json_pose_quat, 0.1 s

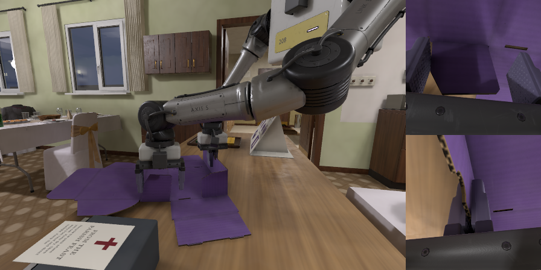R 359 -69 45, -1 0 -100, 99 -15 -1, 3. L 554 60 50, 1 0 -100, -99 17 -1, 88. Base. Camera 614 524 262, -34 -92 -18, -94 35 0
{"right": {"position": [0.359, -0.069, 0.045], "rotation": [0.003, -0.757, -0.653, 0.001], "gripper": 0.003}, "left": {"position": [0.554, 0.060, 0.050], "rotation": [0.004, -0.644, 0.765, -0.004], "gripper": 0.088}, "base": [0.000, 0.000, 0.000]}

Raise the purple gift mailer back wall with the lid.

{"right": {"position": [0.359, -0.070, 0.037], "rotation": [-0.001, -0.763, -0.647, -0.001], "gripper": 0.000}, "left": {"position": [0.542, 0.062, 0.055], "rotation": [-0.001, -0.645, 0.765, 0.001], "gripper": 0.087}}
